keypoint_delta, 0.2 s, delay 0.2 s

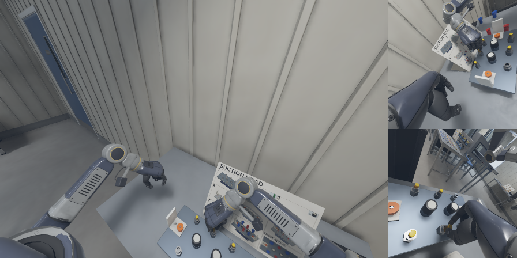R 82 632 229, -4 100 0, -94 -3 -34, 1, tips 15 34 124, 16 56 125, 7 45 63, -10 43 56, -22 41 51. L -166 523 355, 0 100 0, -96 0 -27, 22, tips 15 -21 124, 15 -73 125, 6 -43 74, -10 -40 66, -21 -39 60. Base. Camera 765, 0 54 84, 100 0 0

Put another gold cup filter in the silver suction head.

R500511500495499499504499502t501513496i502487495m500500500r500499500l500500500 L500500500505500501496500499t500500500i500500500m500500500r500500500l500500500 B500500500
